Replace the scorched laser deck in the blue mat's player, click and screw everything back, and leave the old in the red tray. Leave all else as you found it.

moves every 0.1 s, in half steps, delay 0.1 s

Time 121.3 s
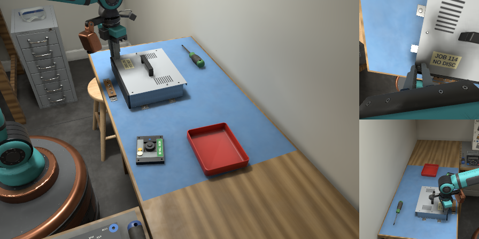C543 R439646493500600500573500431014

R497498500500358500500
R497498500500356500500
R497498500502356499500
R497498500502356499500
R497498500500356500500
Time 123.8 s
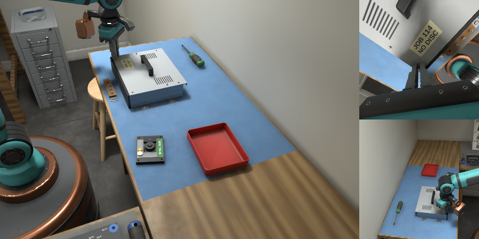C543 R439646493500600500481500402007

R497498500500402500500
hold
hold
hold
hold
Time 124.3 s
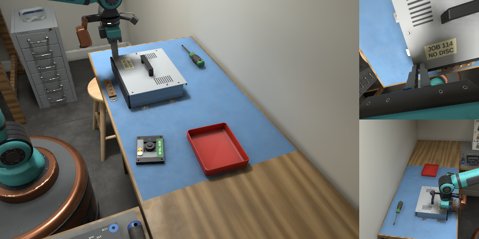C543 R439646493500600500534500406007

R497498500500546500510
R497498500500594500508
R497498500500632500500
R499496498500642500500
R499496498500642500500
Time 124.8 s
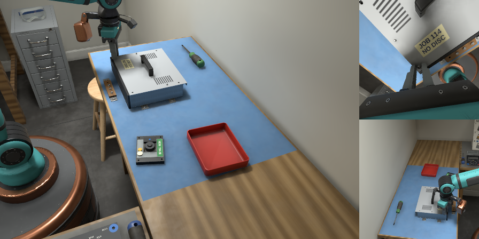C543 R439646493500600500484500401015

R499498498500642500500
R499498498502642499500
R499498498502644499500
R499498498502644499500
R497498500500644500500
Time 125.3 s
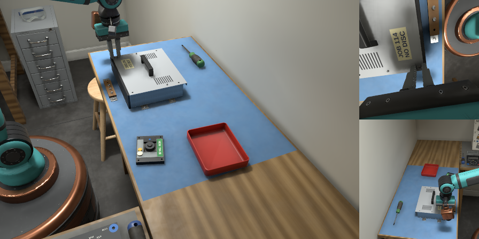C543 R439645493500600500406500465015

R498498501500642500500
R497498500500642500500
R499498498502642499500
R499498498502644499500
R499498498500644500500
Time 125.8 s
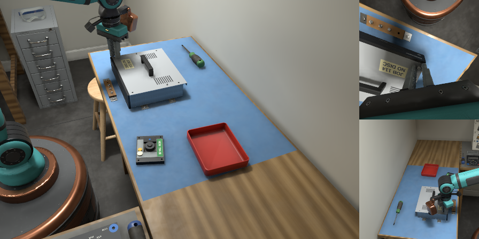C543 R439645493500600500423500563015

R497498500500644500500
R497498500499642498500
R497498500499642498500
R500498500500642500500
R500498500500642500500
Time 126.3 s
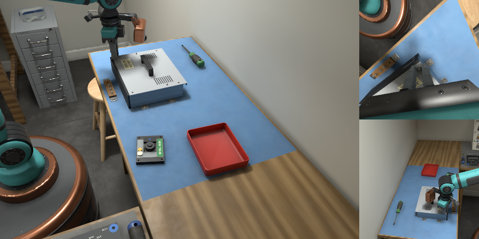C543 R439645493500600500516500599015

R500498500500644500500
R499498498500644500500
R499498498500644500500
R499498498500642500500
R497498500498642501500
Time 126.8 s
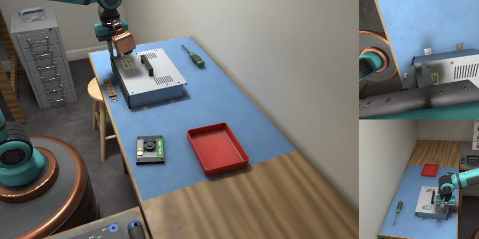C543 R439645493500600501594500535015

R497498500498642501500
R497500500500644500500
R500500500500636500500
R499500498500596500500
R500498500500552500500
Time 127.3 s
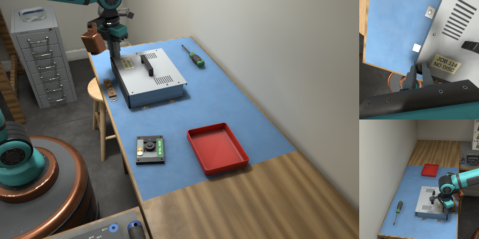C543 R439646493500600500579500438015

R499498498
hold
hold
hold
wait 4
R499498498500452500485
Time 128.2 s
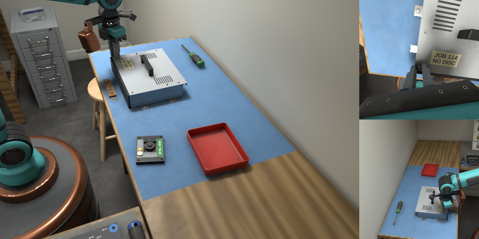C543 R439646493500600500569500428015

R499498498500406500500
R500498500500370500500
R500498500500360500500
R500498500500358500500
R498498501500356500500
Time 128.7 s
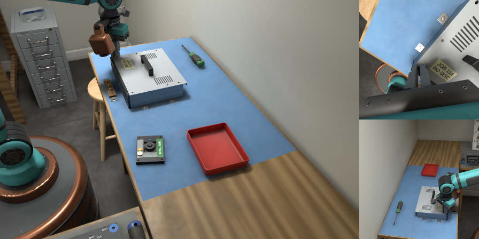C543 R439646493500600500598500482008

R497498500500356500500
R497498500502356499500
R497498500502358499500
R497498500502358499500
R497498500500358500500
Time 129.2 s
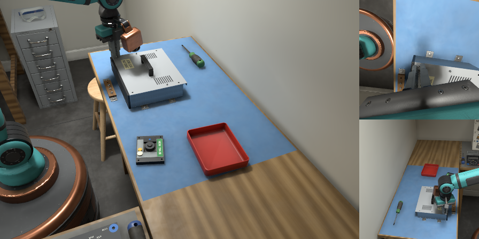C543 R439646493500600500565500576007

R497498500500356500500
R497498500500356500500
R497498500500356500500
R497498500501358502500
R497498500501358502500
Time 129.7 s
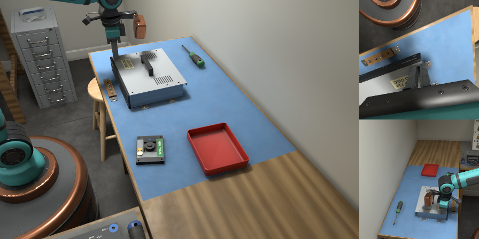C543 R439646493500600500466500594007

R496498498501358502500
R498498497500356500500
R498498497500356500500
R499498498498358501500
R499498498498358501500
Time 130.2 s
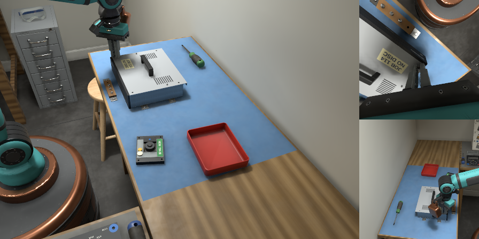C543 R439645493500600500402500518007

R499498498498358501500
R499498498500356500500
R499498498500356500500
R499498498500358500500
R499498498500358500500
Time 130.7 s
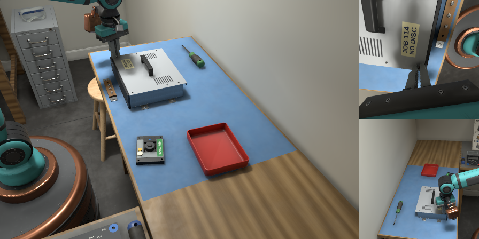C543 R439645493500600500428500431007

R499498498500358500500
R499498498500364500500
R499498498499404498500
R499498498499448498500
hold
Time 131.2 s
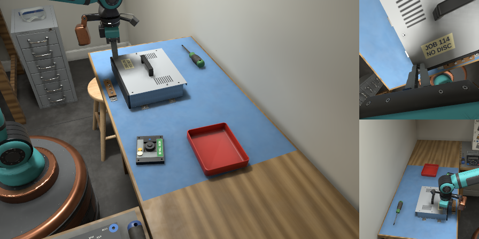C543 R439645493500600500527500404007

hold
hold
hold
R500498500500546500510
R500498500500594500508
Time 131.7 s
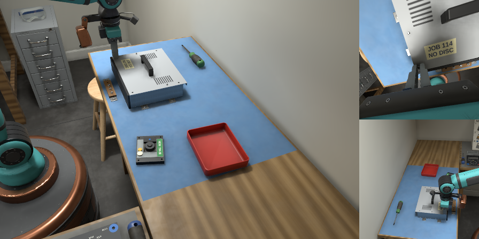C543 R439645493500600500534500406007

R499498498500630500500
R499496498500640500500
R499496498500642500500
R499498498500644500500
R499498498500644500500
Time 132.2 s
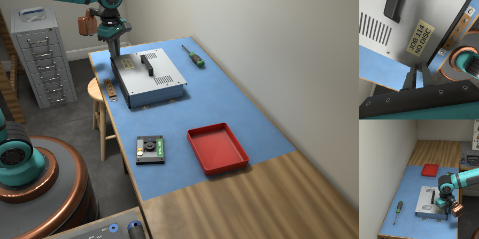C543 R439645493500600500454500411015

R499498498502644499500
R497498500502642499500
R497498500502642499500
R497498500500642500500
R499498498500644500500
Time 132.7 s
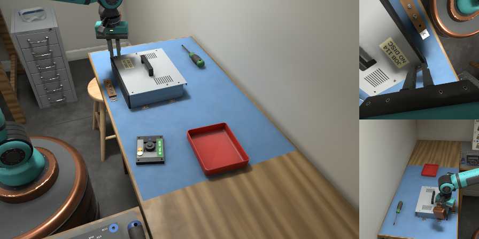C543 R439645493500600500400500506015

R499498498500644500500
R499498498500644500500
R497498500499642498500
R497498500499642498500
R497498500499642498500
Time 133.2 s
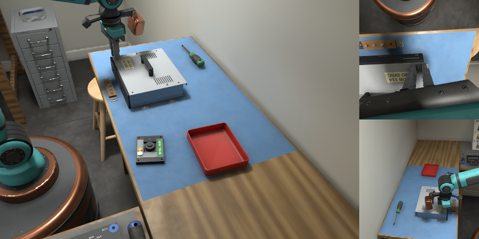C543 R439645493500600500455500589015

R499498498500642500500
R500498500500644500500
R500498500500644500500
R498498501500644500500
R497498500500642500500
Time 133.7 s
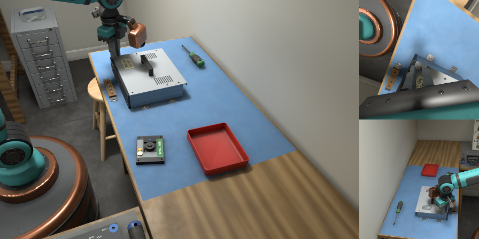C543 R439645493500600500555500583015

R499498498500642500500
R499498498500642500500
R499498498500642500500
R499498498500644500500
R499500498498644501500
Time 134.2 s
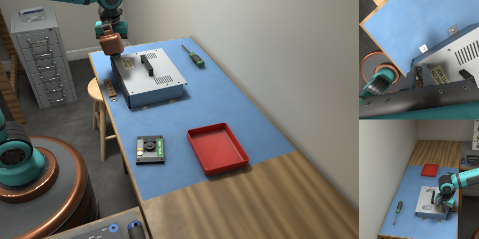C543 R439645493500600500600500494015

R499500498498636501500
R498500501500596500500
hold
R497498500500516500500
R499498498
